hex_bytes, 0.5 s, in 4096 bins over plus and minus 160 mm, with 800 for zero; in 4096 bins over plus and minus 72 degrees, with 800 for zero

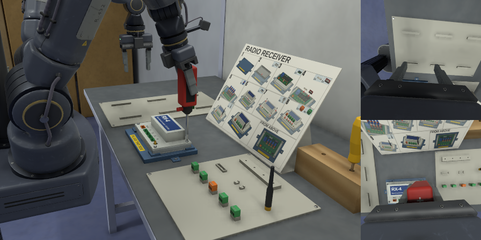R 24 254 880, 28 95 12, 40 -1 -92, 42. L -158 277 1225, 0 100 0, 93 0 37, 72. Base. Camera 443, 0 37 93, 100 0 0

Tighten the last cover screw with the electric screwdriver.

8237FB7A18178017BBB5B801806803800800800589800800800
